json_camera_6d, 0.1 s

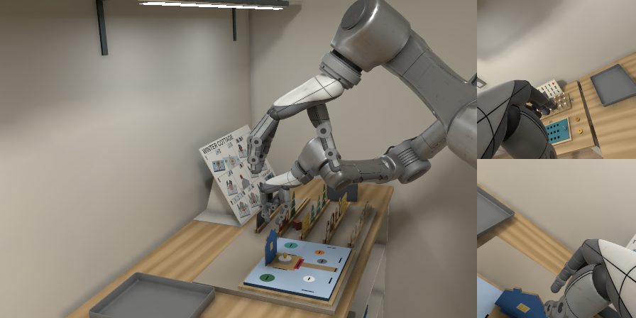R 95 164 1324, -6 95 31, -90 -18 40, 5, tips 16 35 134, 17 66 136, 7 47 80, -11 43 71. L 93 6 769, 4 96 27, 99 0 -14, 104, tips 9 10 133, 25 -112 135, 6 -113 135, -11 -113 131. Base. Camera 1465, -3 -96 -27
{"right": {"position": [0.095, 0.164, 1.324], "rotation": [-0.435, 0.260, -0.862, -0.899, -0.184, 0.397], "gripper": 0.005, "thumb": [0.016, 0.035, 0.134], "index": [0.017, 0.066, 0.136], "middle": [0.007, 0.047, 0.080], "ring": [-0.011, 0.043, 0.071]}, "left": {"position": [0.093, 0.006, 0.769], "rotation": [0.134, -0.274, 0.952, 0.990, 0.001, -0.139], "gripper": 0.104, "thumb": [0.009, 0.010, 0.133], "index": [0.025, -0.112, 0.135], "middle": [0.006, -0.113, 0.135], "ring": [-0.011, -0.113, 0.131]}, "base": [0.000, 0.000, 0.000]}

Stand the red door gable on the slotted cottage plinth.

{"right": {"position": [0.107, 0.143, 1.367], "rotation": [-0.427, 0.257, -0.867, -0.903, -0.163, 0.396], "gripper": 0.005, "thumb": [0.016, 0.035, 0.134], "index": [0.017, 0.066, 0.136], "middle": [0.007, 0.047, 0.080], "ring": [-0.011, 0.043, 0.071]}, "left": {"position": [0.093, 0.006, 0.769], "rotation": [0.134, -0.273, 0.953, 0.990, 0.001, -0.139], "gripper": 0.104, "thumb": [0.009, 0.010, 0.133], "index": [0.025, -0.112, 0.135], "middle": [0.006, -0.113, 0.135], "ring": [-0.011, -0.113, 0.131]}, "base": [0.000, 0.000, 0.000]}
